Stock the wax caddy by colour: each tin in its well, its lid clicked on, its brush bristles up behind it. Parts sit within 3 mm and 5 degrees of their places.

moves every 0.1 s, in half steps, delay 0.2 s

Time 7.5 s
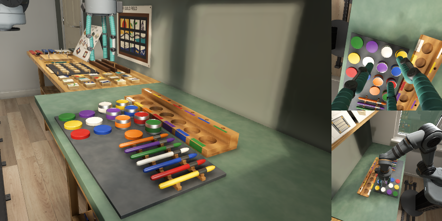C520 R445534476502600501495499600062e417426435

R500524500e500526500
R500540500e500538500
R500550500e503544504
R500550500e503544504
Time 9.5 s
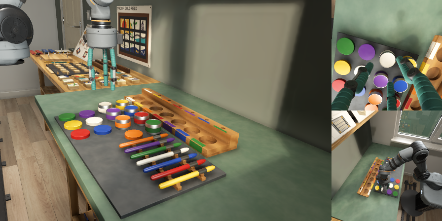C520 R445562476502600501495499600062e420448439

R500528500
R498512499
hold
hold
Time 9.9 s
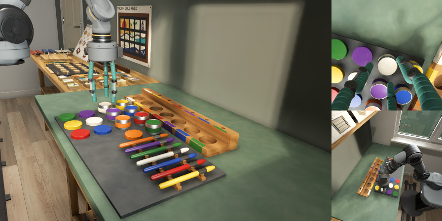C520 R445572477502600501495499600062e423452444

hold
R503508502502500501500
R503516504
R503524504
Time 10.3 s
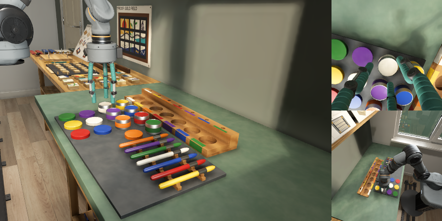C520 R444572476502600501495499600062e423452445

R501528503
R500524500
R500514500
hold
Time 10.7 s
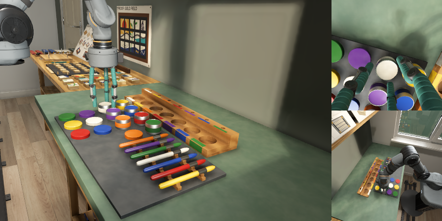C520 R445577477501600502495498600062e425455447

R500500500
R500500500501500498460
R500500500501500498460
R500500500500500500460
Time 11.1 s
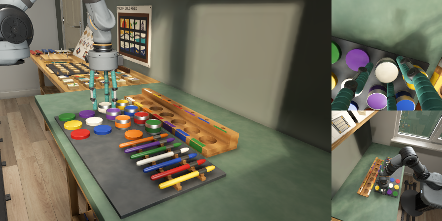C520 R445579477501600502495498600062e426456448

R500500500500500500460
R500500500500500500490
R500500500500500500490
R500500500500500500490
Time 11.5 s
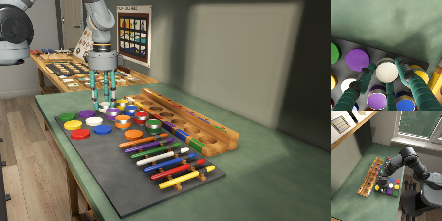C520 R445579477502600502495498600051e426456448

hold
R500498500
R500486500
R502470501
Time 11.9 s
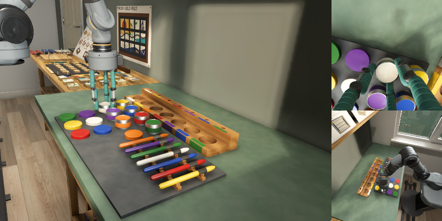C520 R445579477502600502495498600050e426456448

R503452504
R509442512
R525458537
R543482563
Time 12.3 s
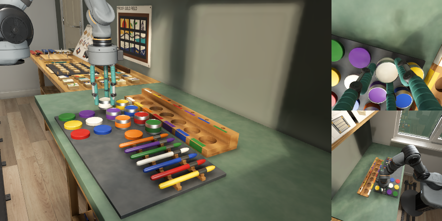C520 R445572477502600503495497600050e424453445

R555496582
R561500587
R560502589
R560504589
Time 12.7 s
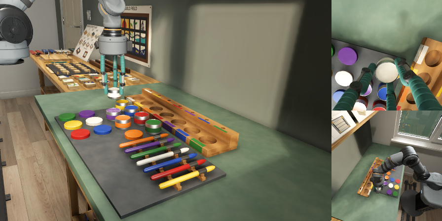C520 R454566489501600501495499600050e426457450

R558510585
R554516576
R539520554
R522522531
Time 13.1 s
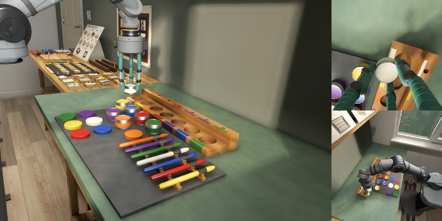C520 R467567507501600501495499600050e433473462

R510514515
R504506505
R502500501
hold
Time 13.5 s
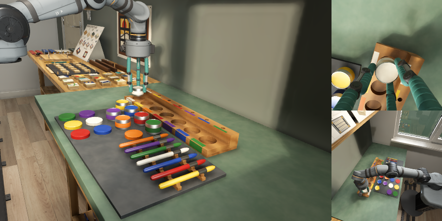C520 R472572515502600502495498600050e436486468

hold
R503508499
R504518497
R504524497
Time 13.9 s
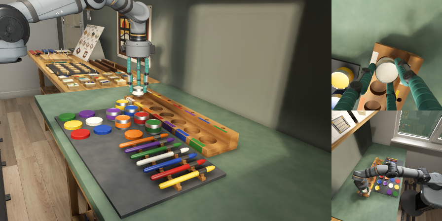C520 R472572515502600502495498600050e436485468

R501524498
R500520500
R500516500
R500510500
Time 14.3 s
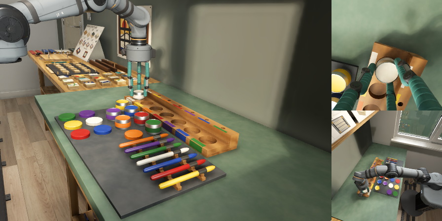C520 R473576515502600502495498600050e437487468

hold
R500502500
hold
R500502500499500502512
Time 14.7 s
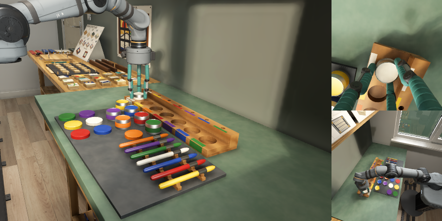C520 R473578515502600502495498600050e437488468

hold
hold
hold
R500498500
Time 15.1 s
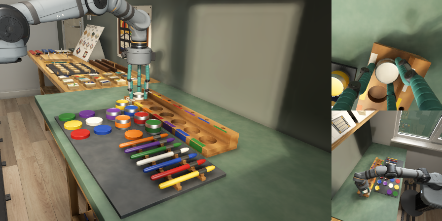C520 R473579515501600502495498600057e437489469

R500486500
R501474498
R493470484
R485474466
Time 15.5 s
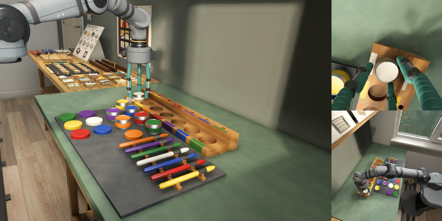C520 R473577515501600502495498600062e437489468

R473484439
R461492414499500502500
R458496403498500503500
R458498407
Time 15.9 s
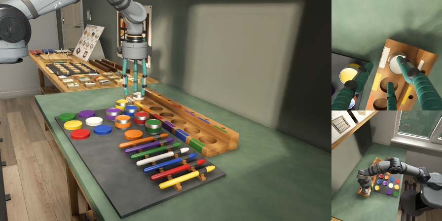C520 R469572505502600502495498600062e435476463

R466500430
R478502453496500503500
R489502478
hold
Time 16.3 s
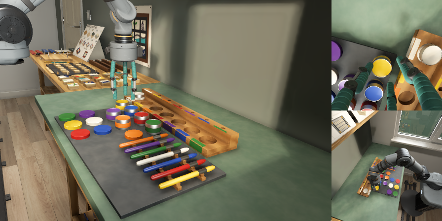C520 R461572488501600503495497600062e432461451

hold
R498508499
R498516499497500501500
R498526499
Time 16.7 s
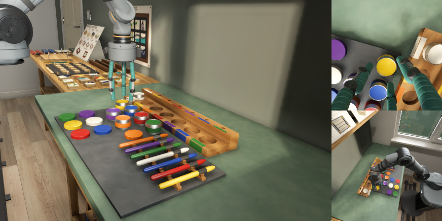C520 R460572487500600501495499600062e432460450

R500530500
R500524500
R500514500
hold
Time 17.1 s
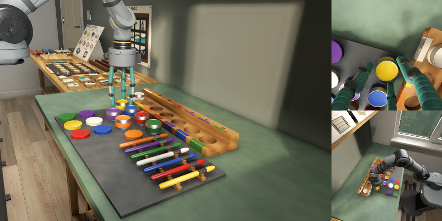C520 R460577487500600500495500600062e433463452

hold
R500500500500500500460
R500500500500500500460
R500500500500500500460
R500500500500500500460
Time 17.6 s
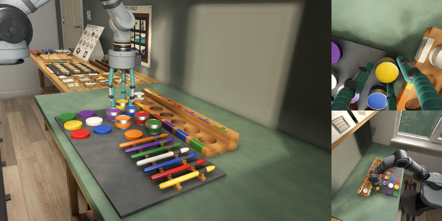C520 R460579487500600500495500600062e433464453

R500500500500500500460
R500500500500500500490
R500500500500500500490
R500500500500500500490
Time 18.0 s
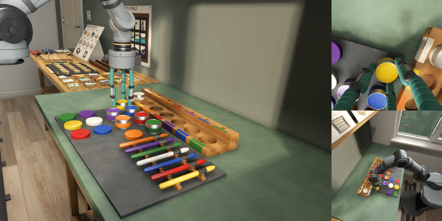C520 R460579487500600500495500600050e433464453

R500498500
R500488500
R502476501
R515470506
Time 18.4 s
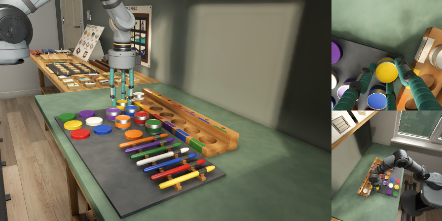C520 R460578487500600500495500600050e433464453

R533470519
R556480531
R573492541
R576498545
